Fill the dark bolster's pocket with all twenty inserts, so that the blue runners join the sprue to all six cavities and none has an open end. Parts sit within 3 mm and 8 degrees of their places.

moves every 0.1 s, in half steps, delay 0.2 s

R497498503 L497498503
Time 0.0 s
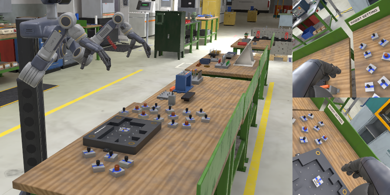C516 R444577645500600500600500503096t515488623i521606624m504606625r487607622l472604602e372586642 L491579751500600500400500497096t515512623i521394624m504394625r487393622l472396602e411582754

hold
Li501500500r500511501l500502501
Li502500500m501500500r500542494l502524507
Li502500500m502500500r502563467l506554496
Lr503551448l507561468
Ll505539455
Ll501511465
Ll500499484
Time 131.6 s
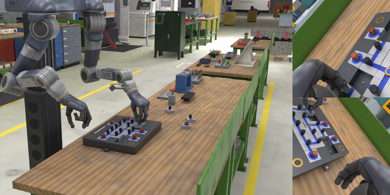C516 R432627591500600500599500514029t515525624i524569626m506569625r490540566l479539559e353596635 L495645659507600496432508573005t515464624i524446625m506443625r490457556l478459551e424606740

hold
L498500501t500493498i499504499m500504499
L498498501t500498499i500501499m500501499
Lt500501500i500499500m500499500
L500494500t500502500i500498500m500498500
L501480502t500503500i500496500m500497500
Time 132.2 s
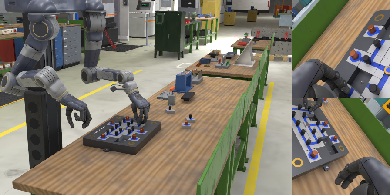C516 R432627591500600500599500514029t515525624i524569626m506569625r490540566l479539559e353596635 L496646659506600497432506573005t515465624i524445625m506443625r490457556l478459551e424606738

L503464508t500504500i500495500m500496500
L514460529500496500500t500504500i500493500m500496500r500502504l500501502
L529464555501490502500i500494500m500496500r500501504l500502505
L544478586501486502500t500502500i500495500r500502507l500501504
L557492605501482502500m501498500
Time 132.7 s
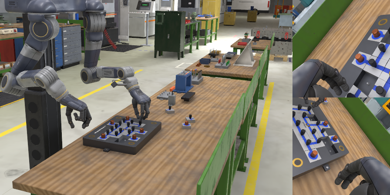C516 R432627591500600500599500514029t515525624i524569626m506569625r490540566l479539559e353596635 L498639663506600497431506572017t515470624i524438625m506437625r490458558l478459552e424606738

L560498613501480504500r500500503l501500502e490498495
L560500613501478504500r500500502e499502485
L561500610501478502500r500500502l500500502
L561500610503480501500r500500502l500500502
L561500610503480501500r500500502
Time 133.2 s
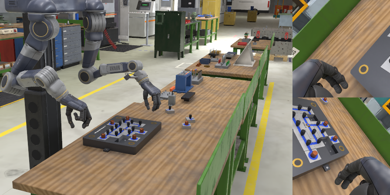C516 R432627591500600500599500514029t515525624i524569626m506569625r490540566l479539559e353596635 L512637689503600498420504560021t515471624i524435625m507435625r490459564l479460557e421606736

L561500610501478502500
L561498610501478502500l500500501
L558500609501480504500
L552506596501482504500l501501501
L541514577503482501500
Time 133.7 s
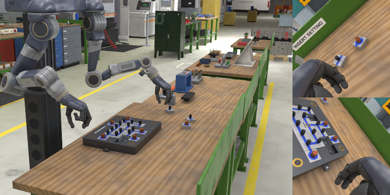C516 R432627591500600500599500514029t515525624i524569626m506569625r490540566l479539559e353596635 L528637719502600499410502543022t515471624i524435625m507435625r490459566l478460559e433607720

L525524549502486499500
L510526524502492499500
L501518508502496499500
hold
hold
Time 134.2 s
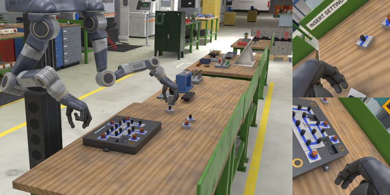C516 R433627591500600500599500514029t515525624i524569626m506569625r490540566l479539559e353596635 L538642737500600499405500530022t515471624i524435625m507435625r490459566l479461560e448605713

hold
L498510501
L498524501t500497500i500504500m500504500
L498530501t500496500m500505500
L498528501t500496500i500505500m500505500
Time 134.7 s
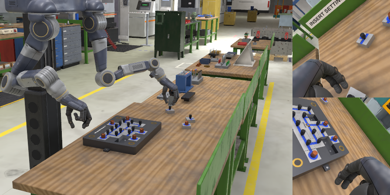C516 R432627591500600500599500514029t515525624i524569626m506569625r490540566l479539559e353596635 L538644737500600500404500529022t515471624i524435625m507435625r490459566l479461560e447605714

L498520501t500496500i500505500m500505500
L498514501t500496500i500505500m500505500
L498508501i500505500m500500499
Lt500501500i500505500
Lt500499500i499502500m500501500
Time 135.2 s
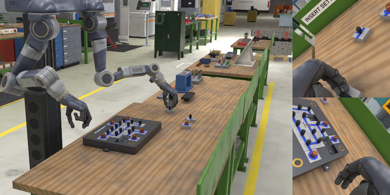C516 R432627591500600500599500514029t515525624i524569626m506569625r490540566l479539559e353596635 L538651737500600500404500529009t515466624i524442625m507442626r490459566l479461560e446606714

Lt501495499i499502499m500504500r500500499l500500499
Lt501492498m499505499r500500497l500500498
Lt501492497i499502498l500500497
Lt501492497i499503499m500504498r500500497
Lr500500497l501499497
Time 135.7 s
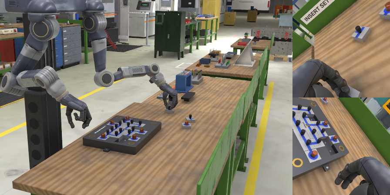C516 R432627591500600500599500514029t515525624i524569626m506569625r490540566l479539559e353596635 L538651737500600500404500529007t515466624i524444625m506442626r490459565l479461559e445606714

L498494501r500500497
L498478501t500492498r500500497l501499498
L497456499r500500497l500500498
L494432489502506499500t500491497i499504498m499505498l500500498e509496490
L485418474502512499500t500490497i499505498r500499497l500500498e503498490
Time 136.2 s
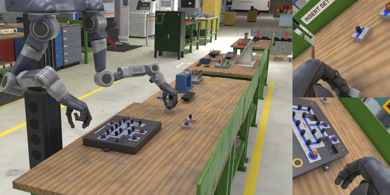C516 R433627591500600500599500514029t515525624i524569626m506569625r490540566l479539559e353596635 L538650737500600500404500529007t515465624i524444625m507443625r490460561l479460555e445606714

L467432440503518497500m499506497l500499498e467506507
L447458406503522497500e428512531
L437478388503524497500r499499499l500499499e414512552
L433490385503524497500
L435498385501526496500
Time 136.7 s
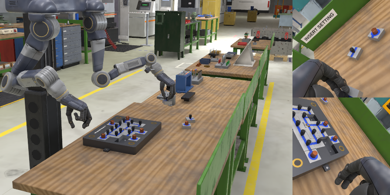C516 R433627591500600500599500514029t515525624i524569626m506569625r490540566l479539559e353596635 L532634724502600502409501541006t515464624i524444625m506443625r490459557l479459552e438607716

L437500384501526496500r500499499l500499500
L435500385501526497500
L436498387501524496500
L436498387501524496500
L435496385501526496500
